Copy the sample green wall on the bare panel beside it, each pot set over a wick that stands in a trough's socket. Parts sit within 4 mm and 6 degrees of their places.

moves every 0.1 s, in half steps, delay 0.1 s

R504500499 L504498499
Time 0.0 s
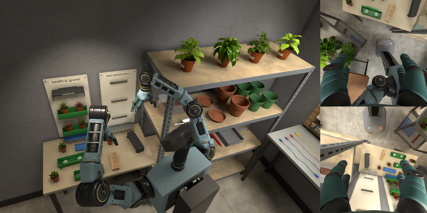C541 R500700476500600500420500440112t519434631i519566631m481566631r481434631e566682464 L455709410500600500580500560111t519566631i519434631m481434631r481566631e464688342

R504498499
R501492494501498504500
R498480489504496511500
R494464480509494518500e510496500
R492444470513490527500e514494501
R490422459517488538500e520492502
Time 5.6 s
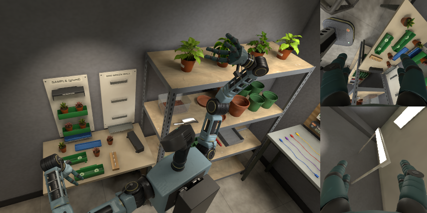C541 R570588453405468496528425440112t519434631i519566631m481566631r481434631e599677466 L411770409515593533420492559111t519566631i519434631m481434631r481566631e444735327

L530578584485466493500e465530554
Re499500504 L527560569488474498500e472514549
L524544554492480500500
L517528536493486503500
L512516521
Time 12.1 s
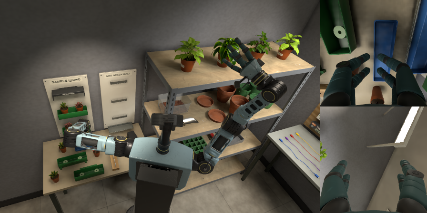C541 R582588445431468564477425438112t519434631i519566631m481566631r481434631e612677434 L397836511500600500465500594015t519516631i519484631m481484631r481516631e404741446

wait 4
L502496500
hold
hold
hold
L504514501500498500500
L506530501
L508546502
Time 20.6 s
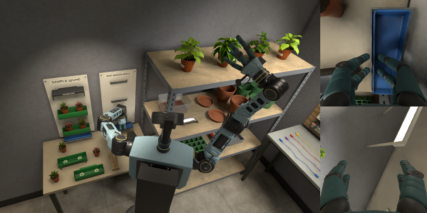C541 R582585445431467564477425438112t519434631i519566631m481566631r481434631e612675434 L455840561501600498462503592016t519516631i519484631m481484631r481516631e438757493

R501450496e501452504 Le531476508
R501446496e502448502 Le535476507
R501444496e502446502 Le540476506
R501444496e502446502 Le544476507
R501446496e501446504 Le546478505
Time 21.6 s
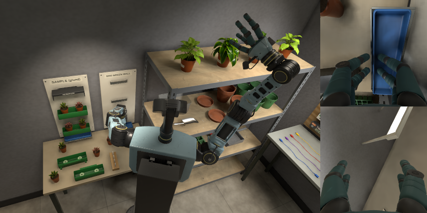C541 R582566445431468564477425438112t519434631i519566631m481566631r481434631e612656434 L455840561502600497462503592016t519516631i519484631m481484631r481516631e452749495

Le522496502
hold
hold
hold
hold
L500480498
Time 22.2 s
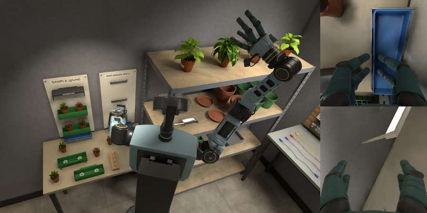C541 R582564445431467564477425438112t519434631i519566631m481566631r481434631e613653434 L455840561502600498462503592016t519516631i519484631m481484631r481516631e456748496

L501464496
L500460492500498500500
L498464481500494500500
L493472452500484500500
L490474420500470500500
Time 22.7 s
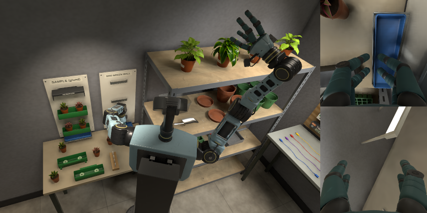C541 R582564445431467564477425438112t519434631i519566631m481566631r481434631e613653434 L455835560501600498460502592016t519516631i519484631m481484631r481516631e448744495

L488476389500454500500
L487476371500440500500
L486480358500430500500
L486484356500426500500
L485490354500424500500
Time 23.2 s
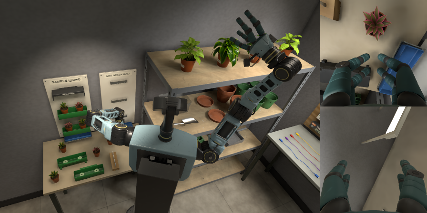C541 R582564445431467564477425438112t519434631i519566631m481566631r481434631e613653434 L453831539500600500432500573016t519516631i519484631m481484631r481516631e425736483

L484492356500422500500
L484494356498426500500
L485496360498432500500
L488498379498446500500
L491498404498460500500
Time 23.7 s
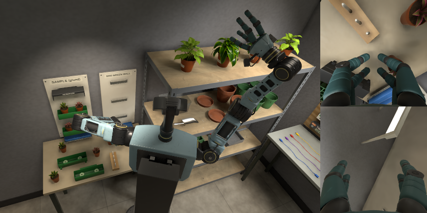C541 R582564445431467564477425438112t519434631i519566631m481566631r481434631e613653435 L450829512500600501406500533016t519516631i519484631m481484631r481516631e412729466

L494498438498476500500
hold
hold
hold
hold
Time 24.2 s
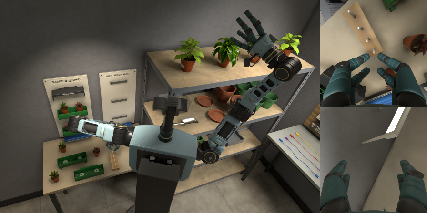C541 R582564445431467564477425438112t519434631i519566631m481566631r481434631e613653435 L449829502500600500402500519016t519516631i519484631m481484631r481516631e408726459

hold
L500518500
L500536502
L500548502502498500500
L500548502t500495500i500504500m500505500r500496500
L500534500
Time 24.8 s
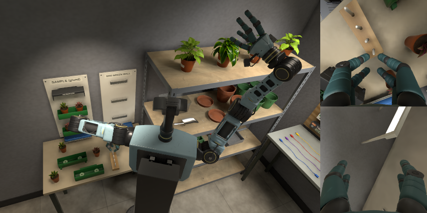C541 R582564445431467564477425438112t519434631i519566631m481566631r481434631e613653435 L449833503500600500402500519016t519516631i519484631m481484631r481516631e409728461

L500520498t500495500i500504500m500505500r500495500
Lt500495500i500504500m500505500r500495500
Lt500495500i500504500m500505500r500496500
Lt500495500i500504500m500505500r500495500
Lt500500499i500499500m500505500r500495500
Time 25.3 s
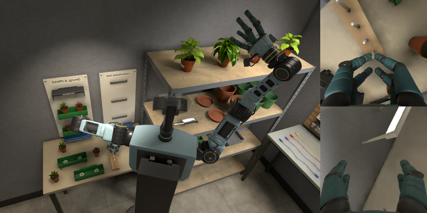C541 R582564445431467564477425438112t519434631i519566631m481566631r481434631e613653435 L449838503500600500402500518004t519509632i519489631m481491631r481510631e410731462

Lt500501499r500495500
R501500496 Lt500495498i500506498m500504498r500497498
L500496498t500491497i500511496m500509495r500492496
L502480498t500489496i500515494m500513493r500488493
L500462498
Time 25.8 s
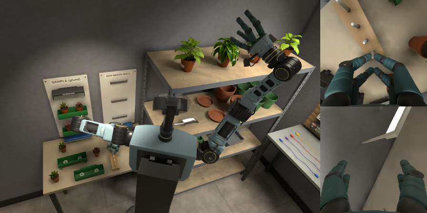C541 R582564445431467564477425438112t519434631i519566631m481566631r481434631e613653435 L449838503500600500402500518002t519507631i519489631m481494631r481507631e410731462

L498456498
L491458494500496500500r500489495
L468466487500484500500
L440472476500468500500
L409476465500446500500
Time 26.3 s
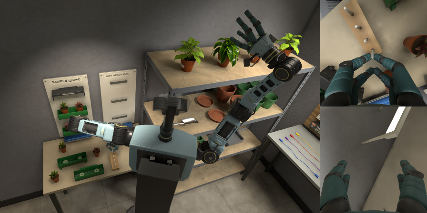C541 R582564445431467564477425438112t519434631i519566631m481566631r481434631e613653435 L447831502500600501401500516001t519506631i519489631m481495631r481506630e408727459

L388478457500430500500
L381478454500418500500
L379478453500412500500e485452432
L384478456500410500500e490462437
L388478459500410500500
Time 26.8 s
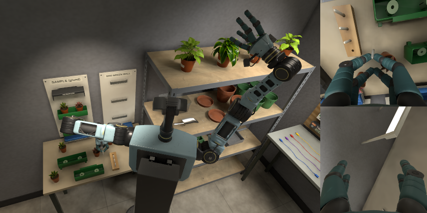C541 R582564445431467564477425438112t519434631i519566631m481566631r481434631e613653435 L427827495500600500404500472001t519506631i519489631m481495631r481506630e404717447

L392482460500410500500
L394484460500410500500
L394488460500410500500
L393490462500408500500
L391494462500408500500
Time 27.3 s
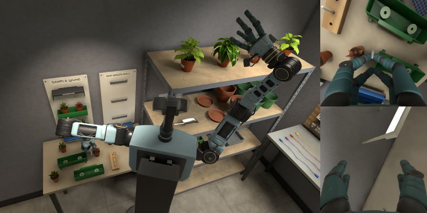C541 R582564445431467564477425438112t519434631i519566631m481566631r481434631e613653434 L406824487500600500438500422001t519506631i519489631m481495631r481506630e404711437

L389496461500410502500
L386500461500410502500
L382502460500410502500e499512496
L376504459502412500500
L374504458502416500500
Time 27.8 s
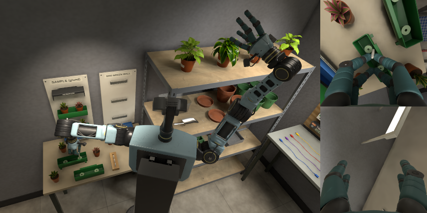C541 R582564445431468564477425438112t519434631i519566631m481566631r481434631e613653434 L384824479500600500495500400001t519506631i519489631m481495631r481506630e404710434

L387504463502430500500
L408502469500448502500
L443500480500470502500
L469498490
L491498496
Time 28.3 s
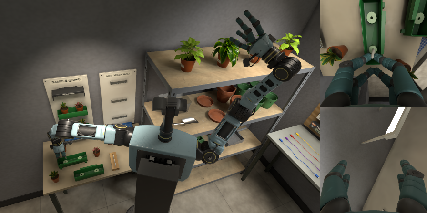C541 R582564445431468564477425438112t519434631i519566631m481566631r481434631e613653434 L363825473501600501539500408001t519506631i519489631m481495631r481506630e404715437

hold
hold
hold
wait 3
L502498500
hold
